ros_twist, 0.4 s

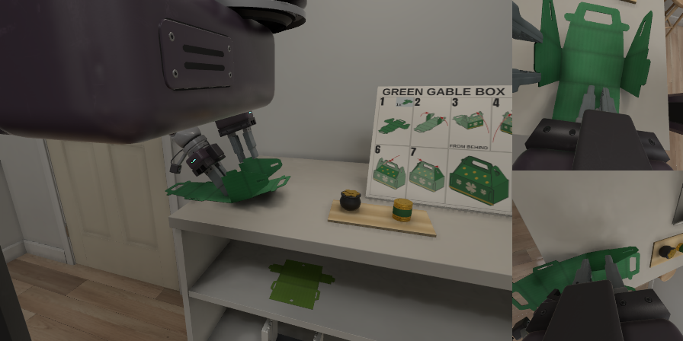R 518 -16 89, 0 -35 -94, 3 -94 35, 29. L 434 6 19, -1 -65 -76, -100 1 1, 14. Base. Camera -196 -304 290, 89 33 -30, 34 -94 -2

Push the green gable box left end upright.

right_twist: {linear: {x: 0.002, y: -0.041, z: -0.003}, angular: {x: 0.46, y: 0.04, z: -0.01}}
right_gripper: {position: 0.023}
left_twist: {linear: {x: 0.000, y: -0.001, z: 0.000}, angular: {x: 0.00, y: 0.00, z: 0.00}}
left_gripper: {position: 0.014}
cmd_vel: {linear: {x: 0.000, y: 0.000}, angular: {z: 0.000}}
